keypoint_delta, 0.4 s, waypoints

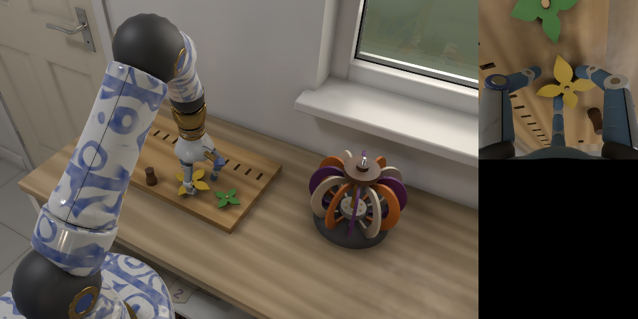R -118 774 768, 1 100 1, -97 1 -23, 58, tips 0 -37 147, 32 19 147, -32 18 146. Base. Camera 816, -1 68 73, 100 2 0

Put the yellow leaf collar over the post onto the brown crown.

R499500500491501498510501503t500506500i496497500m504498500 B500500500
